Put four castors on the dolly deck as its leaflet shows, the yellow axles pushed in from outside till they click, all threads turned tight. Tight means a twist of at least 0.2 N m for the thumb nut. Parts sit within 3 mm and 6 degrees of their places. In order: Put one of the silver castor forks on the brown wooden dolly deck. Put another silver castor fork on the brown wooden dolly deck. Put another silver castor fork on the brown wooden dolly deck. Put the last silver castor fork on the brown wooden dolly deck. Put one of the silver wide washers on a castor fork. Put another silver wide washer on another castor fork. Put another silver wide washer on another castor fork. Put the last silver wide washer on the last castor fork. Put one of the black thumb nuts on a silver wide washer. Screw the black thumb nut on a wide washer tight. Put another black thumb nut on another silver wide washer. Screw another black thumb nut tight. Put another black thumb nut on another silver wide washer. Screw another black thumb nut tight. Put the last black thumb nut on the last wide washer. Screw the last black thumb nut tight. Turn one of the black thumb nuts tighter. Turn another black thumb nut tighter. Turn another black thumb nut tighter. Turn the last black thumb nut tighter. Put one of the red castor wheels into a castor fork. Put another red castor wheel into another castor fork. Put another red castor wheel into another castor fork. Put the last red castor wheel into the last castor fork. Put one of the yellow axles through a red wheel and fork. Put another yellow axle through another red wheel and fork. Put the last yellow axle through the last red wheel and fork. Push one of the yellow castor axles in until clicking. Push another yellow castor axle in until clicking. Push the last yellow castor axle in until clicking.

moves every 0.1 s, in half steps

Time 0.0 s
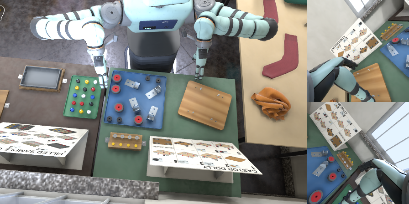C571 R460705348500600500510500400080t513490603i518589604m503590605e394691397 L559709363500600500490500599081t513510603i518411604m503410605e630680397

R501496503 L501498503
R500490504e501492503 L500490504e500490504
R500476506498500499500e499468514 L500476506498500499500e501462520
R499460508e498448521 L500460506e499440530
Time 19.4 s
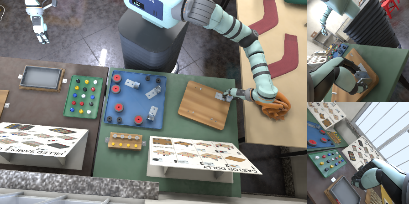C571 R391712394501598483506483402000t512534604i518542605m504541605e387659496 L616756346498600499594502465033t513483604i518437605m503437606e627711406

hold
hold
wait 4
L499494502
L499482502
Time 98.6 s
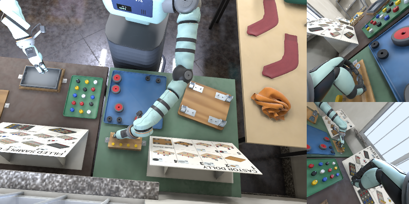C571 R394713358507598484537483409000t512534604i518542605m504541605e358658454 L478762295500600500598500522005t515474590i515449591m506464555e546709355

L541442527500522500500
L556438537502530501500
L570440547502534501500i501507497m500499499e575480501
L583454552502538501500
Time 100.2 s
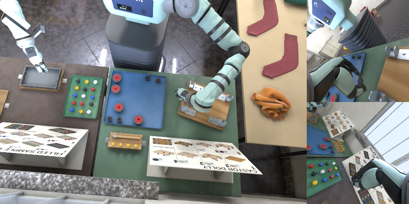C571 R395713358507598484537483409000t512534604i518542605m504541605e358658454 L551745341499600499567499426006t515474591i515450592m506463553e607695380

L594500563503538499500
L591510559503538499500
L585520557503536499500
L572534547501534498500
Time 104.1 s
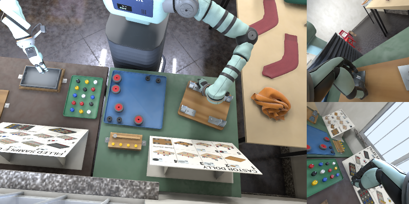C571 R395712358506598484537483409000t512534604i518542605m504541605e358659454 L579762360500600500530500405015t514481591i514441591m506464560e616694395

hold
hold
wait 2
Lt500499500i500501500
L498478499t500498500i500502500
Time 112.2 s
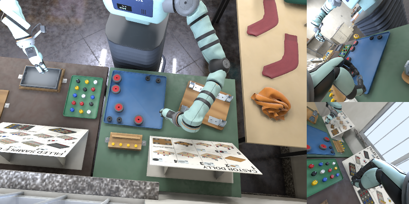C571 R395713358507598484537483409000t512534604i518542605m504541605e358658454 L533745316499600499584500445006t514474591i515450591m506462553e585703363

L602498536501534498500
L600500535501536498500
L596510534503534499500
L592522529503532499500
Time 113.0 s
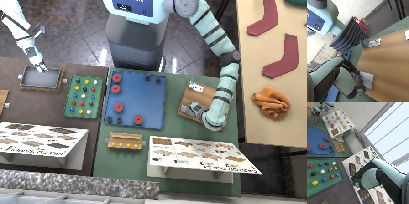C571 R395713358506598484537483409000t512534604i518542605m504541605e358658454 L566756326499600500555501416006t514475591i515450591m506462553e597702373

L512516507
hold
hold
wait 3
L500496500
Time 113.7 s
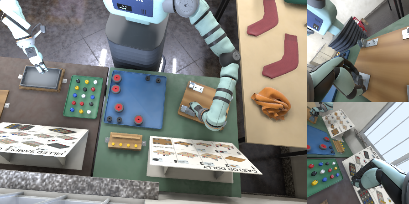C571 R395713358506598484537483409000t512534604i518542605m504541605e358658454 L567758326500600500555500416006t514475591i515450591m506462553e597703373

L498496499
hold
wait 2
L501498503
L503498503
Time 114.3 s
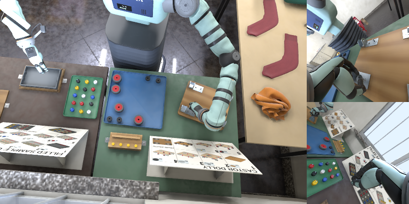C571 R395713358506598484537483409000t512534604i518542605m504541605e358658454 L566758326500600500555500416006t514475591i515450591m506462553e597703373

L503500503
L501504503
L501508503
L501508503
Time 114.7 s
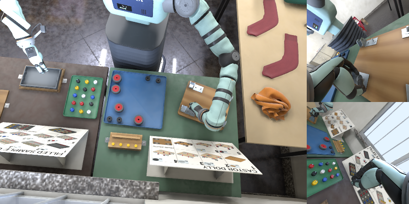C571 R395713358506598484537483409000t512534604i518542605m504541605e358658454 L567759326499600500555501416006t514475591i515450591m506462553e597704373

L501508503
L499508502
L499508502
L499508502
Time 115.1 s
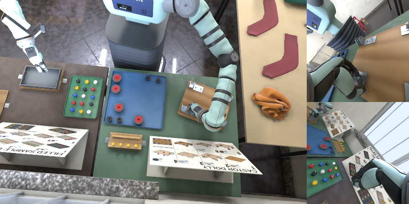C571 R395713358506598484537483409000t512534604i518542605m504541605e358658454 L567762326500600500555501416006t514475591i515450591m506462553e596705373

L501506503
L501502503
hold
hold
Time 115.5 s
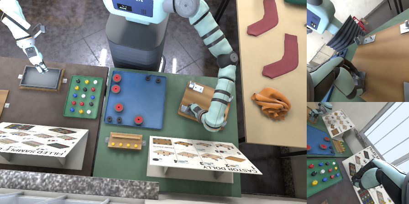C571 R395713358506598484537483409000t512534604i518542605m504541605e358658454 L567763326500600500555501416006t514475591i515450591m506462553e596706373

Lt501495498i501505498
Lt500499500i500501500
Lt500501500i500499500
Lt500502500i500498500
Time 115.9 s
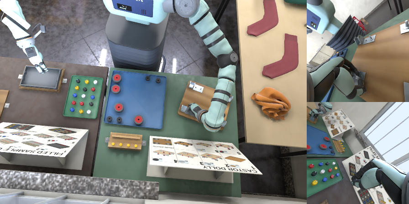C571 R395713358506598484537483409000t512534604i518542605m504541605e358658454 L567763326500600500555500416007t514475591i515450592m506462553e596706373

Lt500503500i500497500
Lt499507501i499492500m500501504
Lt500505500m500500505
Lm500500505
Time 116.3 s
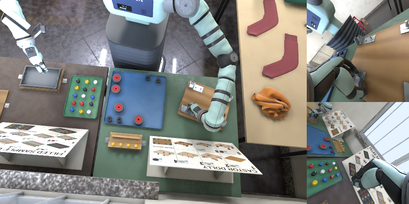C571 R395713358506598484537483409000t512534604i518542605m504541605e358658454 L567763326500600500555500416015t514480591i514443592m506462556e596706373

Lt500500499m500500505
hold
Lm500501504
hold
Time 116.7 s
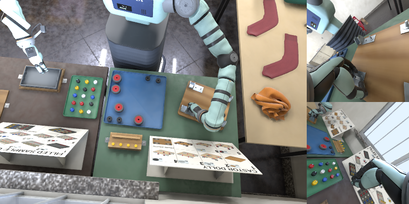C571 R395713358506598484537483409000t512534604i518542605m504541605e358658454 L567763326500600500555500416016t514480590i514441592m506463561e596706373

hold
hold
L499488502
L499464502
L501444503
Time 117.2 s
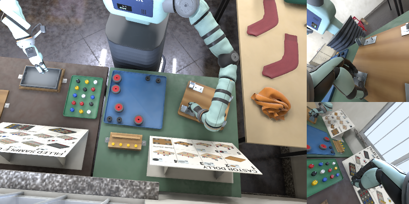C571 R395713358506598484537483409000t512534604i518542605m504541605e358658454 L567759326500600500555500416016t514480590i514441592m506463562e597704373

L501436503
L499446502
L499472502
hold
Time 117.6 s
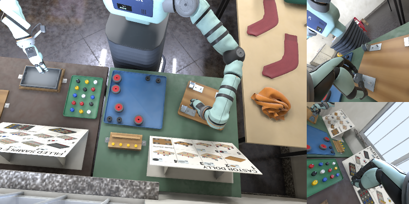C571 R395712358506598484537483409000t512534604i518542605m504541605e358658454 L567749326500600500555500416016t514480590i514441592m506463562e600697373

L502498501500500500500
hold
Li500499501
Lt501504506i499494507
Lt500513512i498484512
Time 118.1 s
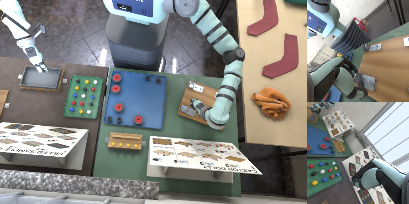C571 R395712358506598484537483409000t512534604i518542605m504541605e358658454 L567749326500600500555500416018t514481592i514439594m506463562e600697373

Lt500523513i499476511
Lt501524507i500478505
Lt499518501i501489500
Li501495499
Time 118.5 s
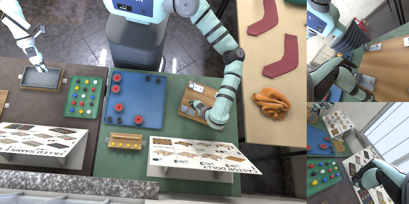C571 R395713358506598484537483409000t512534604i518542605m504541605e358658454 L567749326500600500555500416056t515507604i513413604m506463562e600697373

Lt498504499
hold
hold
L481488521500496500500t500491501i500504501
L461482539500490500500t500485501i499510501
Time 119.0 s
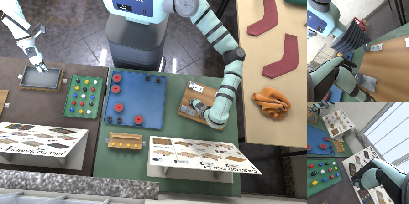C571 R395713358506598484537483409000t512534604i518542605m504541605e358658454 L565749328500600500556500417059t513509604i513412604m506463562e601697374

L448486555500486500500t500485501i499511501
L437492568500484500500t500487500i500513500
L428496573502482501500t500488500i500513500
L425498576501480503500t500493500i500512500
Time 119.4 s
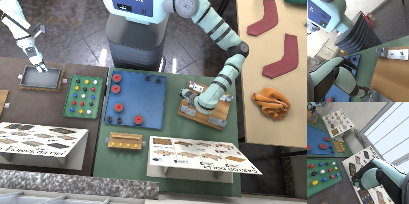C571 R395712358506598484537483409000t512534604i518542605m504541605e358658454 L552747341501600500565499424033t513491604i513428605m506463562e606698380

L423498577501480503500t500495500i500505500
L424498580501480503500t500499500
L424500578501480503500t500494500i500505500m500500499
L426504574501482503500t500502500i500501500m499500500
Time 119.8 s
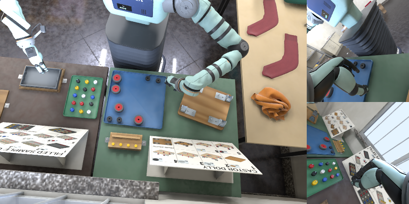C571 R395713358506598484537483409000t512534604i518542605m504541605e358658454 L535747358501600499576499435025t513486604i513434605m506463562e608702385

L436516565501484503500t500496500i500506500m500500499e487544510
L449528553502486501500t500501500i500499500m500500501e484550513
L466532538502490501500
L480528524499496502500
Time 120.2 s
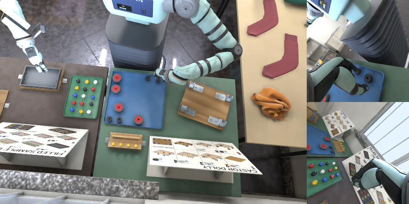C571 R395712358506598484537483409000t512534604i518542605m504541605e358658454 L523753370501600500582500443023t513485604i513436605m505463562e605711387

L490516513t500501500
hold
L500498500
hold
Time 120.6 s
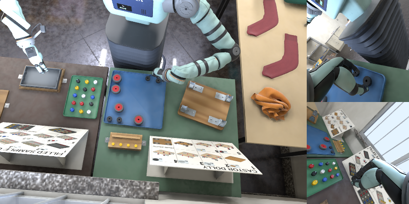C571 R395713358506598484537483409000t512534604i518542605m504541605e358658454 L522755371500600500582500443024t513486604i513435605m505463563e604713388

hold
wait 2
L504498501
hold
hold
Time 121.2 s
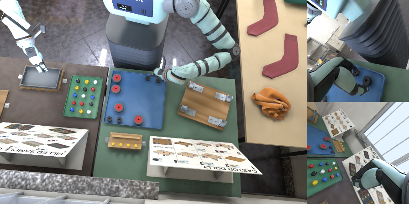C571 R395713358506598484537483409000t512534604i518542605m504541605e358658454 L522756371500600500582500443024t513486604i513435605m505463563e604713389

hold
L499514502
L499530502
L499528502
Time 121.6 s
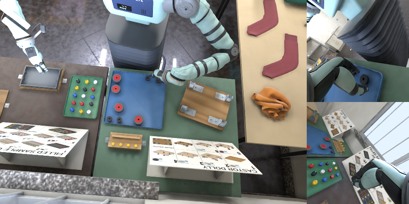C571 R395713358506598484537483409000t512534604i518542605m504541605e358659454 L522760371500600500582500443024t513486604i513435605m505463563e603715390

L501520503
L501510503
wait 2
Lt500497500i500503500
Lt500495500i500508500
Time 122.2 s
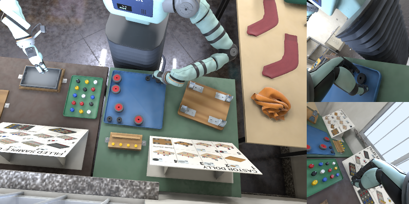C571 R395713358506598484537483409000t512534604i518542605m504541605e358658454 L522762371500600500582500443024t513485604i513436605m505463563e603717391

Lt500495500
Lt500495500
Lt500496500i500504500
Lt500496500
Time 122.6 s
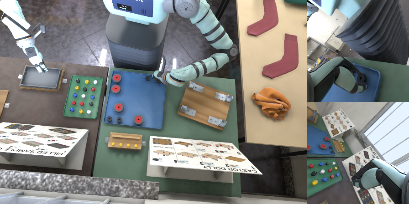C571 R395713358506598484537483409000t512534604i518542605m504541605e358659454 L522762371500600500582500443014t513480605i513443605m505463563e603717391

Lt500499500
Lt501495499i501506499m500500498
Lt501491497i502510497m500500497
Lt501490497i502510497
Lt500488497i501511497m500500497
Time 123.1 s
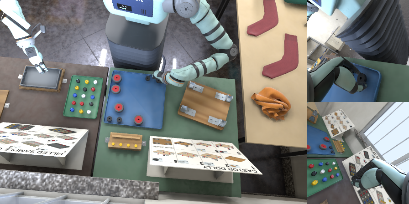C571 R395713358506598484537483409000t512534604i518542605m504541605e358659454 L522762371500600500582500443012t513478604i514445605m505463560e603717391

hold
Lm500500497
Lt502489498
hold
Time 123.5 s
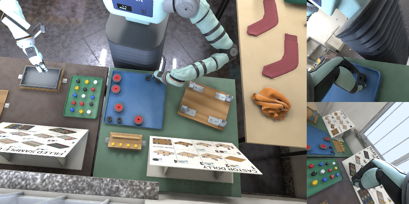C571 R395713358506598484537483409000t512534604i518542605m504541605e358659454 L522762371500600500582500443011t512478604i513445605m506463557e603717391

L502494501m500500497
L504476500
L511456500500498500500
L527444496500492500500t500489497m500499498
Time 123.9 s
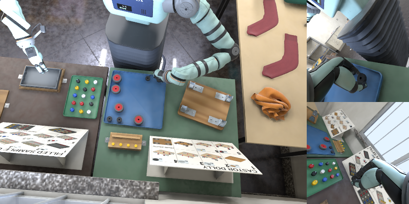C571 R395713358506598484537483409000t512534604i518542605m504541605e358658454 L523757371500600500583500444011t513478605i513445605m506463554e605713390

L547438490500484500500
L568446486500476500500e551436539
L587460480502474501500e553434557
L597476478502474501500e546434563
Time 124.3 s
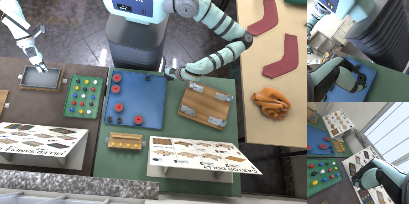C571 R395713358507598484537483409000t512534604i518542605m504541605e358659454 L537746367500600500591500458012t513478604i513445605m506462553e616699398

L599490477500472500500e536442566
L599498477501472498500e527456562
L601500477501474498500e519472557
L601498477499474497500
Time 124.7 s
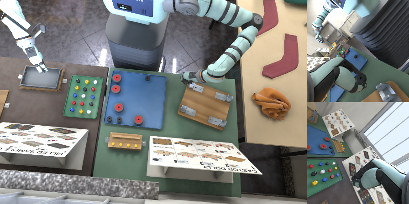C571 R395712358507598484537483409000t512534604i518542605m504541605e358659453 L559745362499600500597501477012t513478604i513445605m506462553e622689412

L601498477499472497500
L602500476501472498500
L601500477501472498500
L601502479501472498500
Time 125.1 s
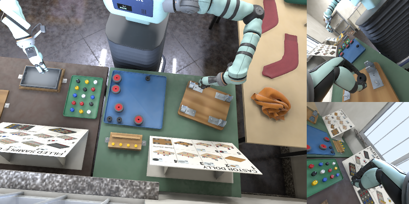C571 R395712358506598484537483409000t512534604i518542605m504541605e358659453 L581745356499600500600501498012t513478604i513445605m506462553e624687421

L596508480501474498500
L583520481499478497500
L565528487499480497500
L546530492499488497500
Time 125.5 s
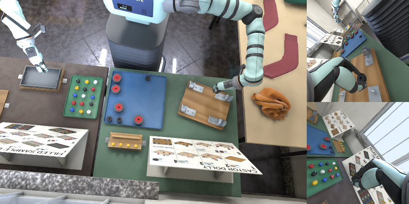C571 R395712358506598484537483409000t512534604i518542605m504541605e358659453 L599749351499600500599501516012t512478604i513445605m506462553e624690423

L529528496
L513516499501498498500
hold
hold
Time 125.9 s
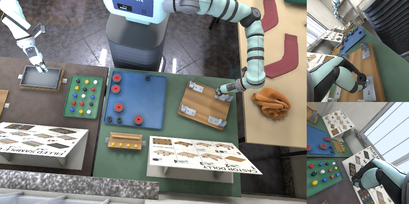C571 R395712358506598484537483409000t512534604i518542605m504541605e358659453 L603754351500600501598500518012t513478604i513445605m506462553e623693422

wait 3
L501498503
hold
L501502503
L501506503
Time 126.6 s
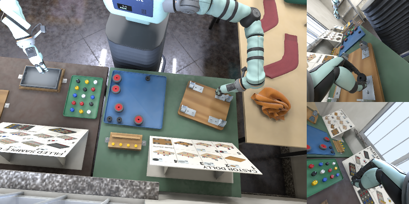C571 R395712358506598484537483409000t512534604i518542605m504541605e358659453 L603754351500600501598500518012t512478604i513445605m506462553e623693422

L499508502
L499508502
L499508502
L499508502
